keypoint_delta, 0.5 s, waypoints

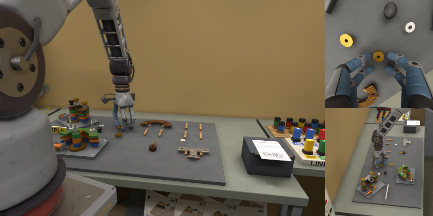R -160 361 877, 0 100 -1, -57 1 82, 37, tips 18 -26 147, 18 27 146, -18 23 146, -18 -23 146. Base. Camera 388, 0 31 95, 100 -1 0

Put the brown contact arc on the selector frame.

R517467506499500494503500507t500497500i500502500m500505501r500495501 B500500500
